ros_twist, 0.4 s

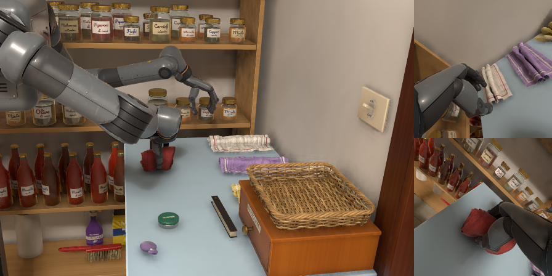R 423 189 21, 1 4 -100, -11 99 4, 20, tips 17 30 123, 25 66 125, 6 67 124, -14 62 121. L 596 354 151, 8 0 -100, -99 -13 -8, 42, tips 16 -17 123, 26 -75 125, 6 -76 125, -15 -76 121. Base. Camera 342 -1144 630, 17 92 -36, 99 -16 4

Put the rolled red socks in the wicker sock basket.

right_twist: {linear: {x: 0.003, y: -0.009, z: 0.034}, angular: {x: 0.00, y: 0.00, z: 0.00}}
right_gripper: {position: 0.018}
right_thumb: {thumb_x: 0.000, thumb_y: -0.002, thumb_z: 0.001}
right_index: {index_x: 0.000, index_y: 0.000, index_z: 0.000}
right_middle: {middle_x: 0.000, middle_y: 0.000, middle_z: 0.000}
right_ring: {ring_x: 0.000, ring_y: 0.000, ring_z: 0.000}
left_twist: {linear: {x: 0.000, y: 0.000, z: 0.000}, angular: {x: 0.00, y: 0.00, z: 0.00}}
left_gripper: {position: 0.042}
left_thumb: {thumb_x: 0.000, thumb_y: 0.000, thumb_z: 0.000}
left_index: {index_x: 0.000, index_y: 0.000, index_z: 0.000}
left_middle: {middle_x: 0.000, middle_y: 0.000, middle_z: 0.000}
left_ring: {ring_x: 0.000, ring_y: 0.000, ring_z: 0.000}
cmd_vel: {linear: {x: 0.000, y: 0.000}, angular: {z: 0.000}}
